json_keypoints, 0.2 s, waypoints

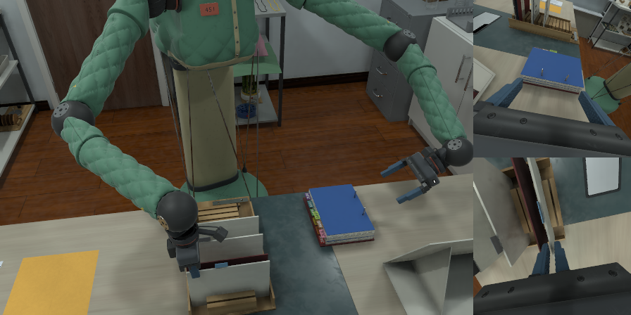R 934 -382 162, 2 8 -100, 97 -25 0, 11. L 856 282 127, -23 -81 -54, -96 27 0, 110. Base. Camera 1575 -504 1012, -74 28 -62, 38 92 -3
{"right": {"points": [932.0, -391.7, 282.0, 919.4, -378.0, 162.4, 949.4, -385.6, 162.4]}, "left": {"points": [883.6, 379.3, 192.1, 793.8, 299.5, 127.4, 919.1, 264.8, 126.9]}, "base": [0.0, 0.0, 0.000]}

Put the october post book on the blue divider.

{"right": {"points": [931.4, -389.9, 268.5, 919.2, -376.1, 149.0, 949.2, -383.7, 149.0]}, "left": {"points": [883.6, 379.3, 192.4, 793.8, 299.5, 127.7, 919.1, 264.8, 127.2]}}
